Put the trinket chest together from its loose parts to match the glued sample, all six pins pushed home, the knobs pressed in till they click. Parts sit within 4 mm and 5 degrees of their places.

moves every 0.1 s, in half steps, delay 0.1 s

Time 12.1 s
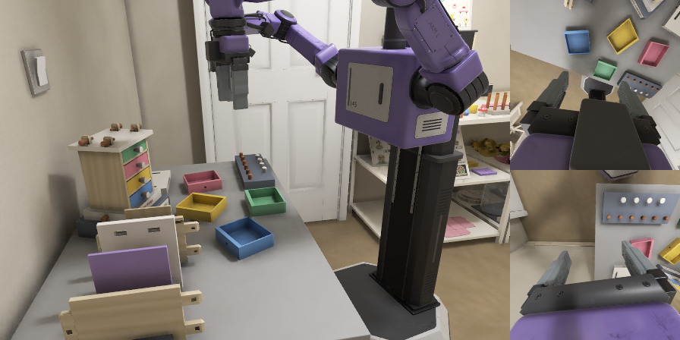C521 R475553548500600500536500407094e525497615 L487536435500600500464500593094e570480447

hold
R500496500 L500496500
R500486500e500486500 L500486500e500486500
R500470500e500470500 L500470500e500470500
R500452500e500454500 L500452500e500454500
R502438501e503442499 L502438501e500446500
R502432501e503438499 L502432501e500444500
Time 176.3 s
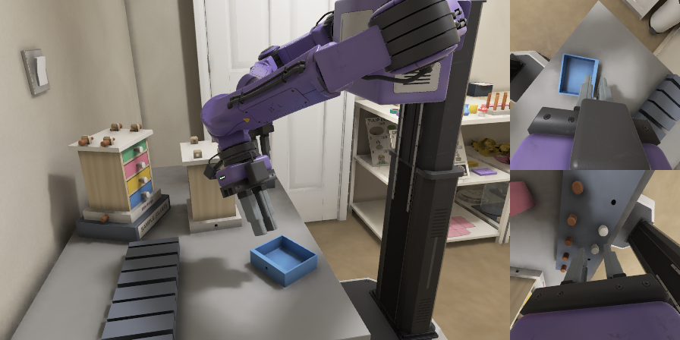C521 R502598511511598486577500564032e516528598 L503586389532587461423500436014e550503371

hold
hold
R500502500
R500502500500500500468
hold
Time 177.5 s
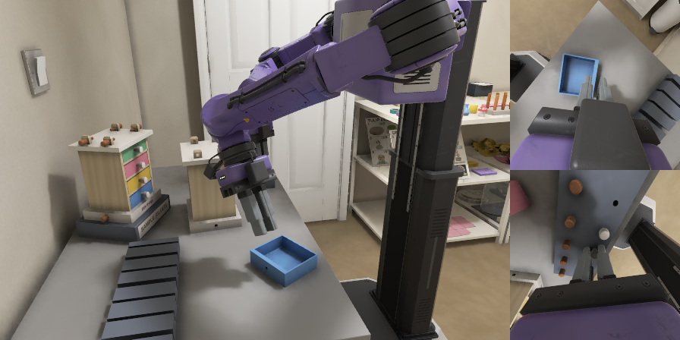C521 R502597510511598486577501564014e516528598 L503586389532587461423500436014e550503371

R445414501
R419414499502502498500
R403418498
R391430496
R383442494500502500500
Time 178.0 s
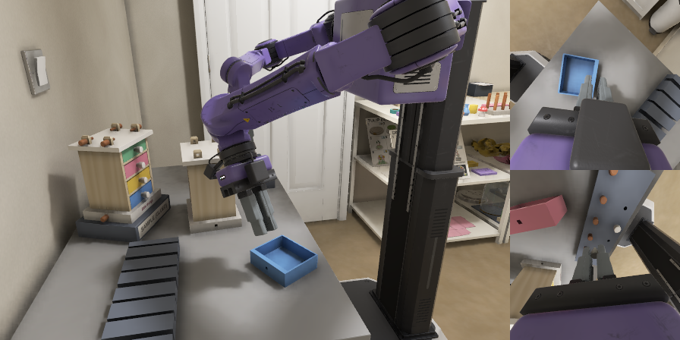C521 R487580510511599487578499563014e511519596 L503586389532587461423500436014e550503371

R379462494
R379482494e470490450
R392510494
R414530496500500502500
R445534499
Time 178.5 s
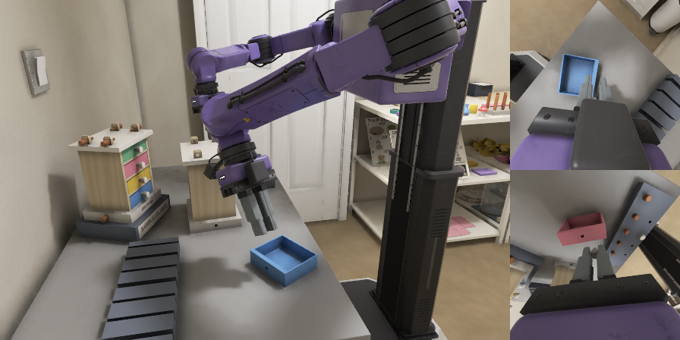C521 R464577509512598487578499562014e505517586 L503586389532587461423500436014e550503371

R474526500
hold
R500506500
hold
hold
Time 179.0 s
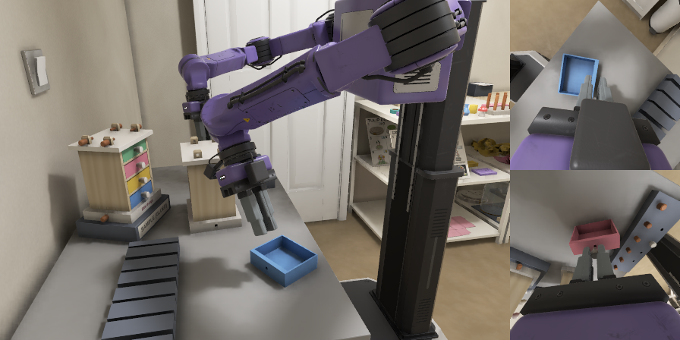C521 R461581509511599487578500562014e504518584 L503586389532587461423500436014e550503371

hold
R502506500
R502510500
R502514500
R500516500
R500518500
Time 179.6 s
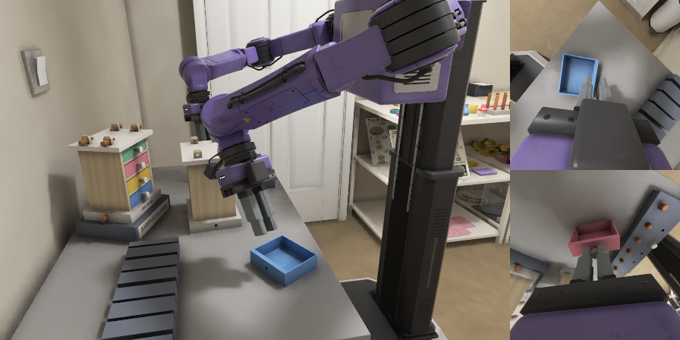C521 R461583509511599487578500562014e504519584 L503586389532587461423500436014e550503371

R500518500
R500520500
R502520500
R502522500
R500520500
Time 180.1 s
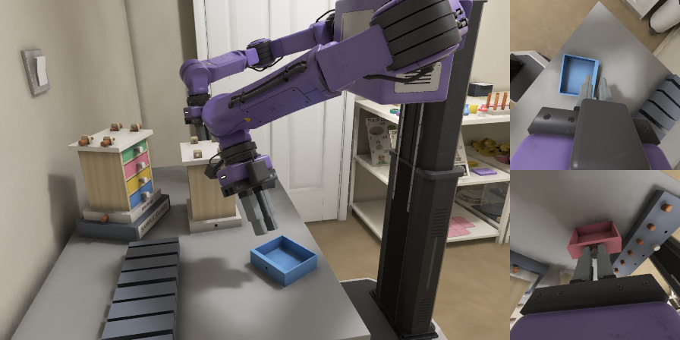C521 R461584509510599486578501562014e504520584 L503586389531587461423499436014e550503371

hold
R500518500
R500506502
R500492502
R500478502
R500466502
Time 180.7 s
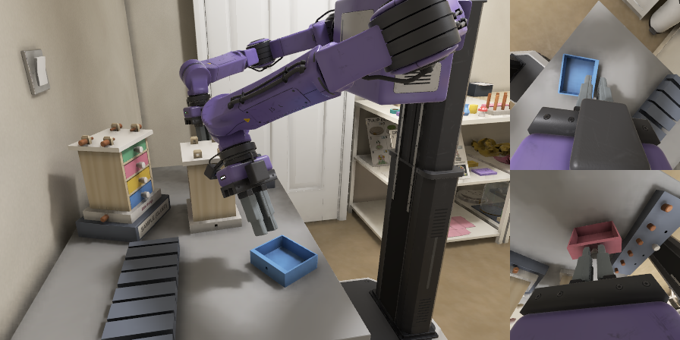C521 R461584509511599487578500562014e504520584 L503586389532587461423500436014e550503371

R500468500
hold
hold
hold
hold
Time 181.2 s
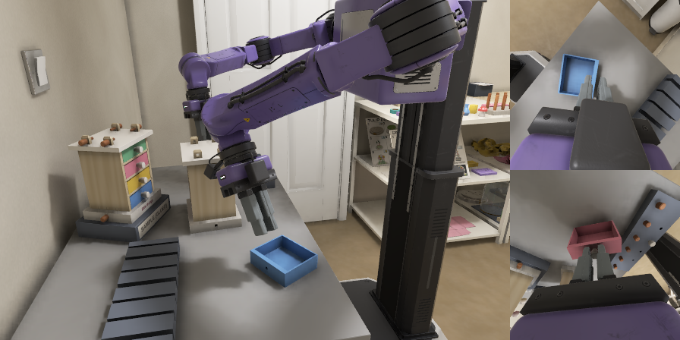C521 R461580509511599487578500562014e504518584 L503586389532587461423500436014e550503371

hold
hold
R486490514502494514500
R467484525503488529500
R458478531505482541500
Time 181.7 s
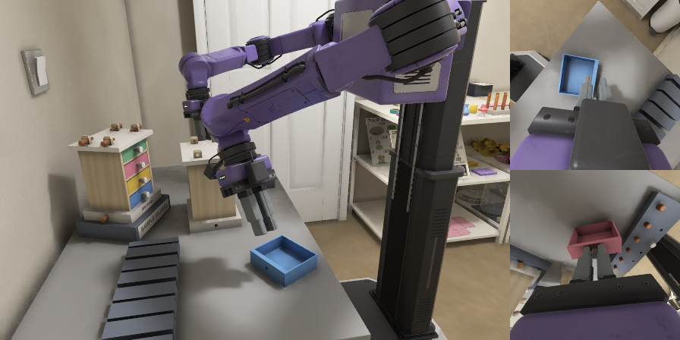C521 R459579510505599488576504564014e504517586 L503586389532587461423500436014e550503371

R459478528506480548500
R466480521506478548500
R472482511506478548500
R479486505505476545500
R488492498506476546500
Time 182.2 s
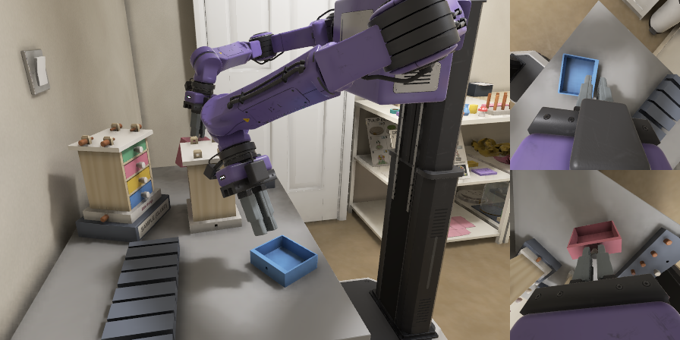C521 R452575514475596490561524575014e507514592 L503586389532587461423500436014e550503371

R499496492506474546500
R511500486506474546500e517512521
R522502479506474546500
R530504477507474544500
R541508472509474544500
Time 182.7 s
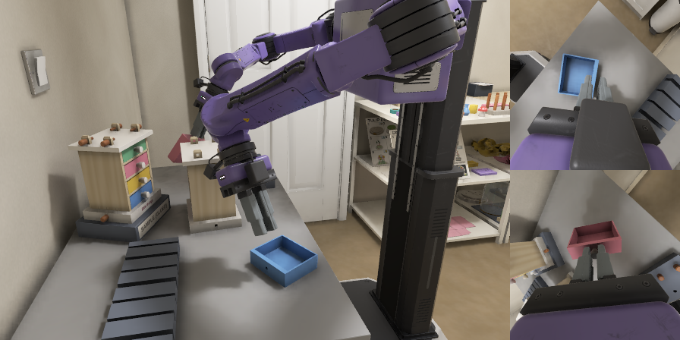C521 R454575512448584488537535586014e510516597 L503586389532587461423500436014e550502371

R550510470511472542500
R563514466511472542500
R571514463513472543500
R579514463513474543500
R586514460513474545500
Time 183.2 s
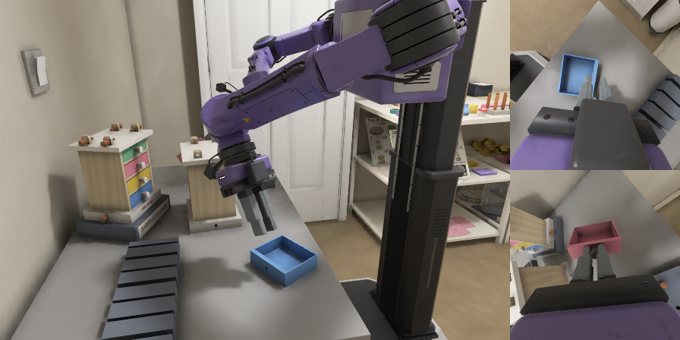C521 R466578505428567482509535593014e511519596 L503586389532587461423500436014e550502371

R594514457513476545500e487538457
R603514455515476545500e481544442
R610510450517478545500e477548421
R613508444517480545500e475552398
R615506432517482545500e477556372
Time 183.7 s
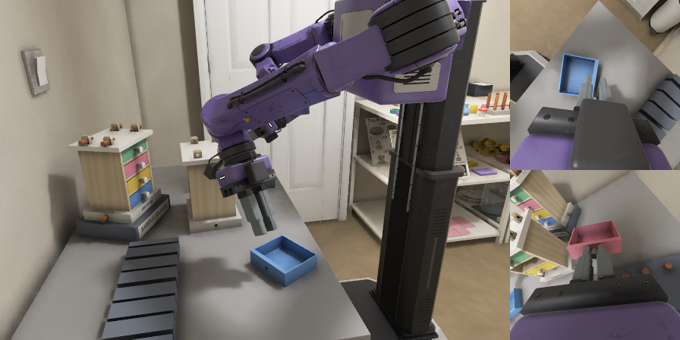C521 R487580496414545475484523596014e507527584 L503586389532587461423500436014e550503371

R613504418517484543500e488566352
R604500400518490539500e507572341
R590498385516494535500
R568496372513500529500e550580358
R545494364511504520500e563576377
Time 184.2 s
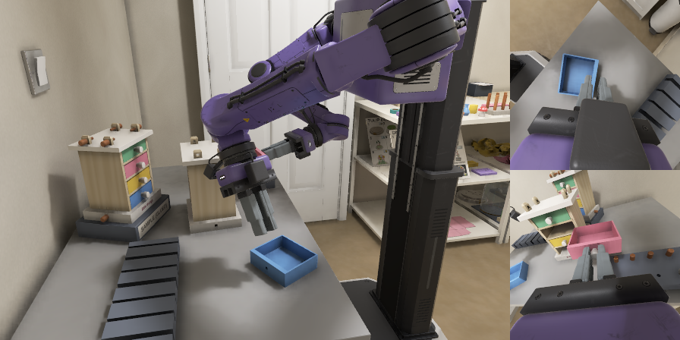C521 R506581476406523473474506596014e509541554 L503586389532587461423500436014e550502371

R518492369508506513500e558556394
R497492386505506507500
R487494423
R487496457
R490498486500500500500
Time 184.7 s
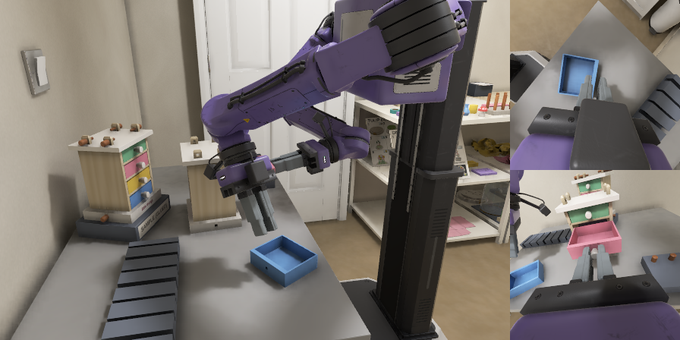C521 R508580455404518477477500597014e517548537 L503586389532587461423500436014e550503371

hold
hold
hold
R498500500
hold
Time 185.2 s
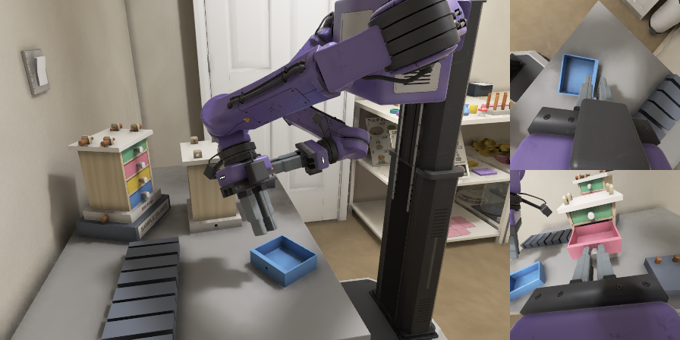C521 R507580455404518477477500597014e517548536 L503586389532587461423500436014e550503371

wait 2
R496500499
R492500499
R482500497
R472500495
R455500490
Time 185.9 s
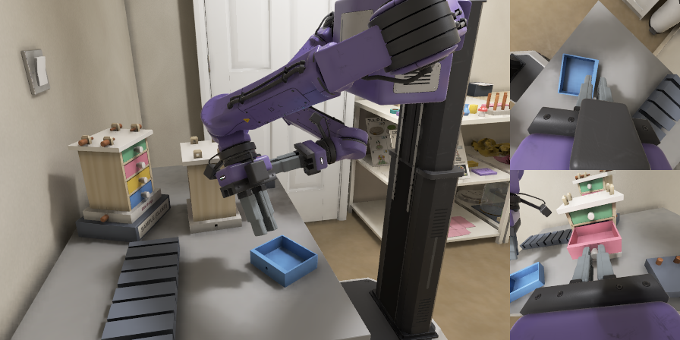C521 R505580455404518478477500597014e516548537 L503586389532587461423500436014e550503371

R438500485
R422500483
R416498480
R422500483
R434498485
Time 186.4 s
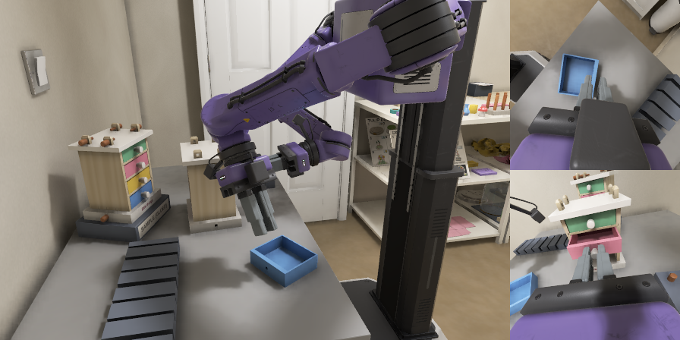C521 R492580451404518478477500597014e514545538 L503586389532587461423500436014e550503371

R453500490
R470500495
R486500498
hold
hold
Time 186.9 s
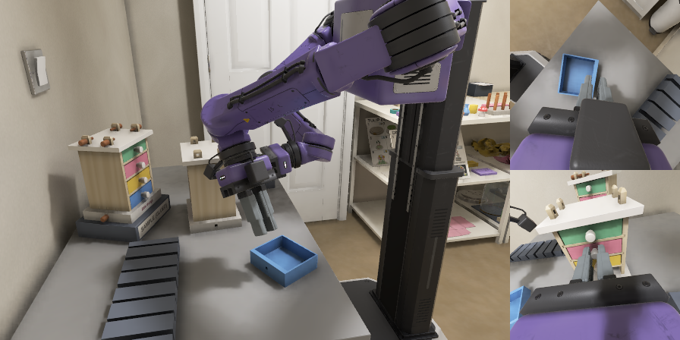C521 R484580450404518478477500597014e513544538 L503586389532587461423500436014e550503371

hold
hold
R500500500500500500510
hold
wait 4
R525494506500498498500e503504505 L495508503500506500515
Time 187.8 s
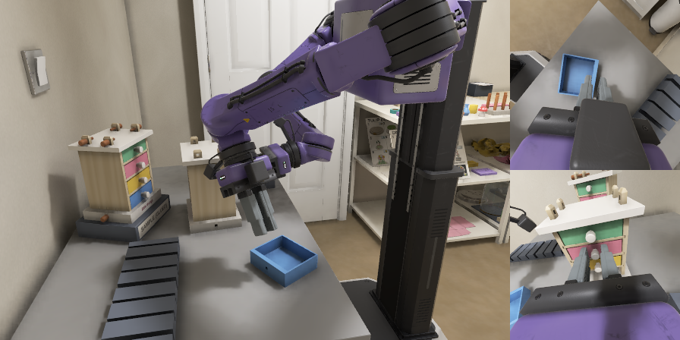C521 R484580450404518477477500597024e513544538 L503586389532587461423500436014e550503371

R547492512503496496500e503504509 L493518505502512500500
R553494513510490488500e495500519 L495532503500506500500
R542500513518484479500e487494530 L502542498500496500500
R526506516523478473500e480490545 L507536497
R515510521525476470500e480488557 L505526497500494500500
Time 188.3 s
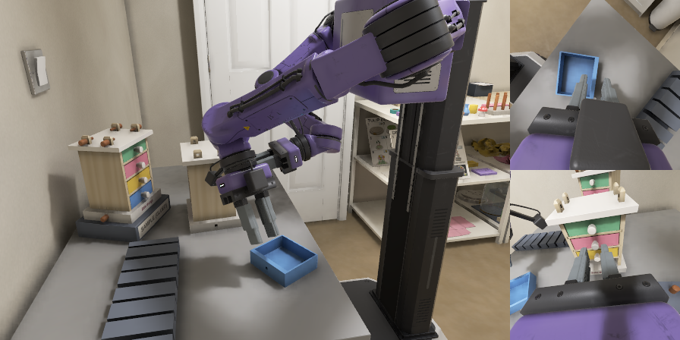C521 R492579452408529472470495595024e511543543 L502592389531587461422500437029e549505372

R507514532525476470500
R502516539526476468500
R494518550526476468500
R489522555526476468500
R481522562526476468500
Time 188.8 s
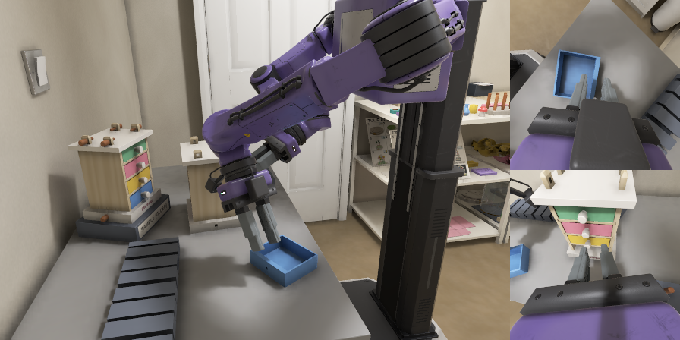C521 R492583460423554465452487587024e508540558 L503593389532587461423500437029e549506373

R477522567526476466500
R470522572528478466500
R467520574528478466500
R463518573528480468500 L500500500
R463516573530480467500e500466561
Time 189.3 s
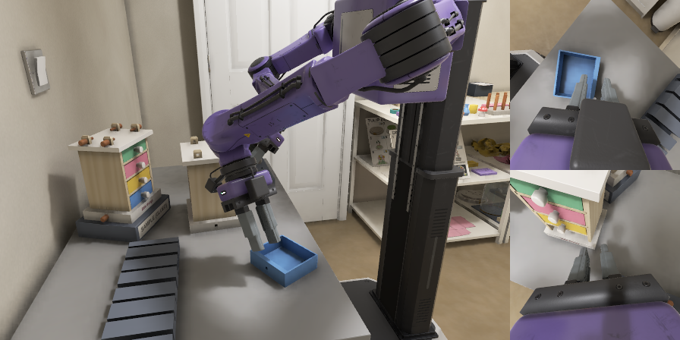C521 R486587474443576467436484575024e506534574 L503593389532587461423500437029e549506373

R463512573530482467500
R464510571532482467500
R466506567532482469500
R469504566533482471500
R473502566533482471500
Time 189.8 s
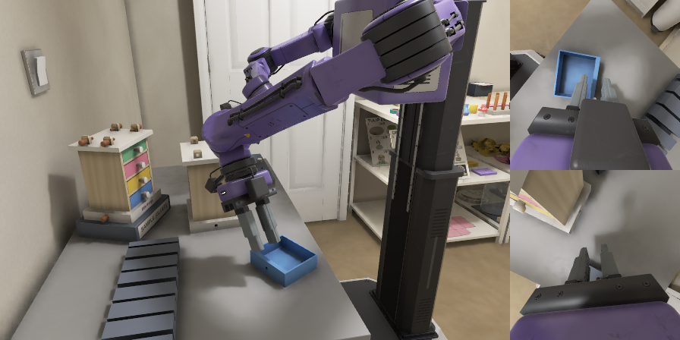C521 R479589488465591480424485563024e505526582 L503594389532587461423500437029e549506373

R477502563533482473500
R484500546526488480500
hold
hold
hold
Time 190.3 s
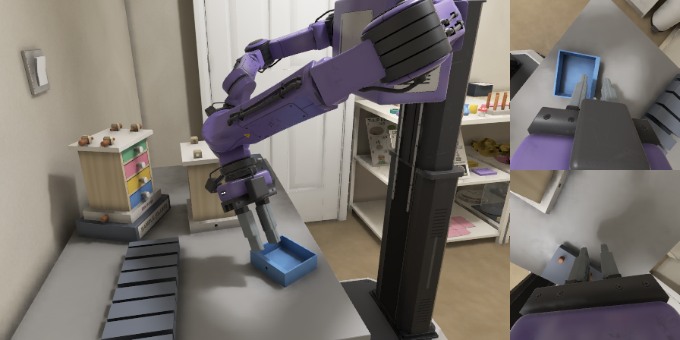C521 R476589496478597492417486554024e504520582 L503594389532587461423500437029e549506373

hold
L503518496
L505536493500498500500
L510552489
L510554488
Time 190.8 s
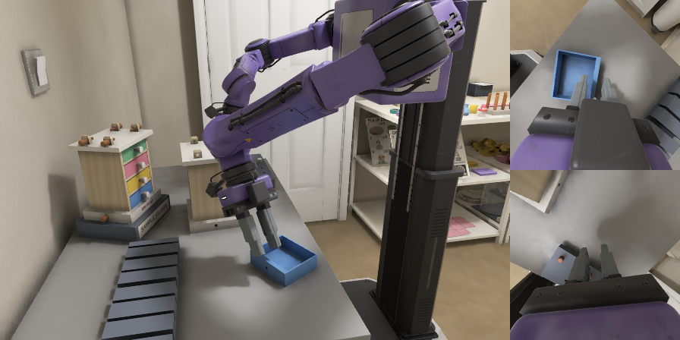C521 R476589496478597493417485554024e503520581 L503598388532587462423500436029e548508373

L508544491
L505528495
L502512498
hold
hold
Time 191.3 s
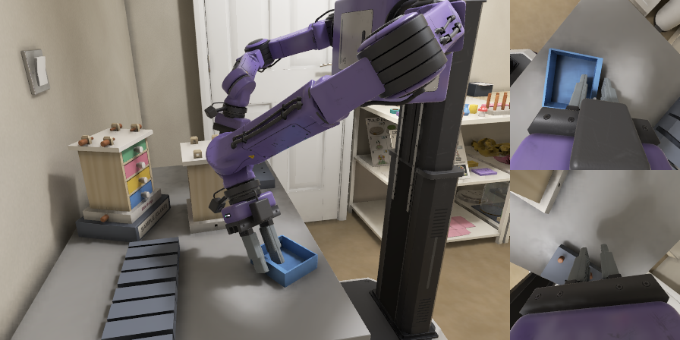C521 R476589496478597493417485554024e503520581 L504604387532587462423500436029e548511373

hold
L500500500500500500471
hold
hold
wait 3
L504470503
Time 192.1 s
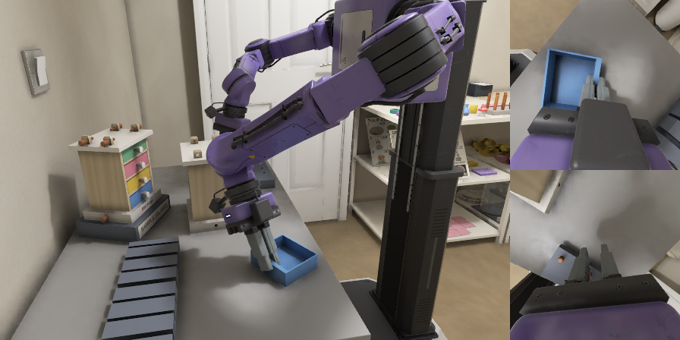C521 R476589496478597493417485554024e503520581 L504604387532587462423500436008e548511373

L511440506502500502500
L525406518503502507500
L540390537506502511500
L545394568508504515500
L541410596509508520500
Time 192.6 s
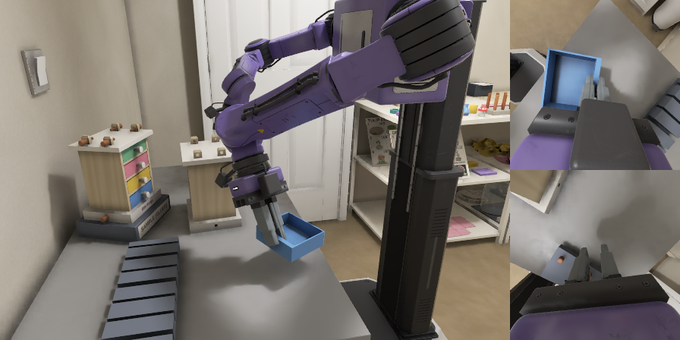C521 R476589496478597493417485554024e503520581 L509587392526589464422497437008e557503368

Re500500500 L526440622510512522500e511492496
L509464639512516524500e483502507
L491486649514520527500e456512519
L478498653515524531500e438520532
L468508651517528533500e431522539
